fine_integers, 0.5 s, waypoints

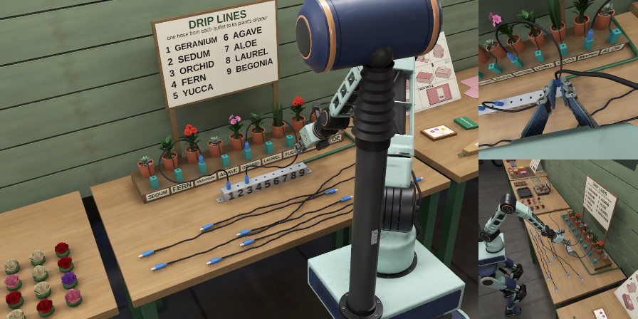R 631 -100 119, 71 2 -70, 5 -100 2, 12. Base. Camera -688 583 984, 81 -28 -52, -37 -93 -8
63058,-10046,11934,28963,877,12130,1243,0,0,0

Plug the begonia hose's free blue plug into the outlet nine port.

63065,-10135,11773,28993,788,12034,1,0,3,0
